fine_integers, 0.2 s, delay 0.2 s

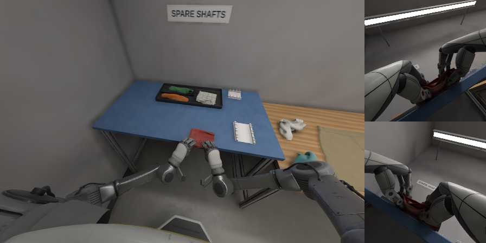R 550 -27 26, 85 38 -36, 33 14 93, 0, tips 17 39 135, 26 55 136, 8 54 137, -11 51 132. L 550 40 25, 85 -39 -36, -33 15 -93, 0, tips 17 -40 135, 26 -54 136, 9 -54 136, -12 -51 131. Base. Head 12 46. Camera 134 17 636, 68 14 -72, 21 -98 0
54996,-2708,2586,11907,18258,12569,0,1660,3907,13471,2566,5462,13584,791,5431,13658,-1145,5130,13160,54958,3966,2542,-11838,18354,-12595,0,1668,-3985,13525,2566,-5389,13562,862,-5444,13647,-1151,-5147,13120,0,0,0,2094,8018

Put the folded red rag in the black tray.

55919,-3107,6328,12372,19039,11786,0,2221,8111,11254,1838,2963,12258,483,3893,12768,-1146,5178,13154,55957,4390,6247,-12360,19090,-11846,0,2223,-8344,11181,1856,-3046,12336,483,-3923,12774,-1151,-5182,13111,0,2,-1,2094,8009
